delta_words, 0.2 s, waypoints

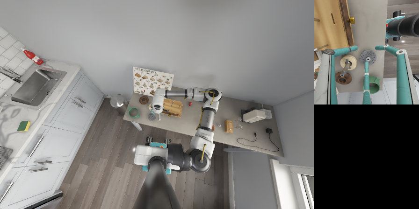R 6 975 322, 1 100 -1, -74 0 -67, 64, tips 0 -39 200, 33 19 200, -33 19 200. Base. Camera 1079, 0 91 41, 100 0 0

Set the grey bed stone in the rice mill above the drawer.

R left 58 down 22 away 7 ccw 13 tipleft 1 open 30t500483500i514508500m485509500 B500500500
